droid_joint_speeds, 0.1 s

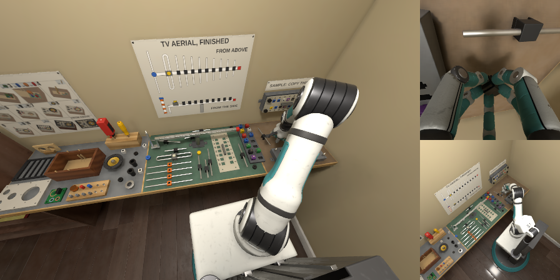R joints 41 33 105 -10 19 17, 518 -419 51, 26 -30 -92, 60 -70 39, 24, tips 0 -19 145, 17 -5 144, 14 15 145, -14 15 145, -17 -5 144. Torso joints 665. Base. Camera 17 167 758, 63 -14 -77, -23 -97 0

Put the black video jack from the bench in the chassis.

[0.06, -0.07, -0.06, 0.51, 0.15, -0.25, 0.94, 0.000, 0.000, 0.000, 0.000, 0.000, 0.000, 0.000, 0.000, 0.000, 0.000, 0.000, 0.000, 0.000, 0.000, 0.000, 0.000, 0.000, 0.000, 0.00]
